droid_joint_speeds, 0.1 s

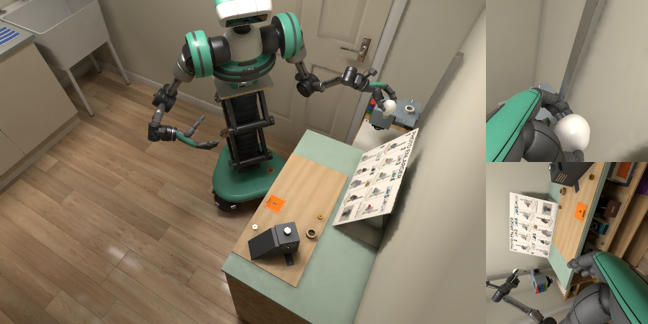R joints -10 37 30 114 115 -89 65, 346 -250 1103, -22 96 16, 71 27 -65, 96, tips 15 -12 123, 21 106 124, 4 106 125, -13 107 122, -28 104 102. L joints 12 18 21 125 -26 -94 99, 441 524 1081, 72 28 -63, 37 -93 1, 49, tips 15 -15 125, 24 -79 125, 6 -79 125, -10 -43 56, -22 -42 51. Torso joints 317. Base. Camera 1228 -334 2064, -57 14 -81, 29 96 -4

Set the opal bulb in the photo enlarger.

[0.00, 0.00, 0.00, 0.00, 0.00, 0.00, 0.00, 0.00, 0.000, 0.000, 0.000, 0.000, 0.000, 0.000, 0.000, 0.000, 0.000, 0.000, 0.000, 0.000, 0.000, 0.000, 0.000, -0.30, 0.06, 0.63, -0.07, 0.37, 0.31, -0.17, 0.64, 0.000, 0.000, 0.000, 0.000, 0.000, 0.000, 0.000, 0.000, 0.000, 0.000, 0.000, 0.000, 0.000, 0.000, 0.000, 0.001, 0.000, 0.000, 0.00]
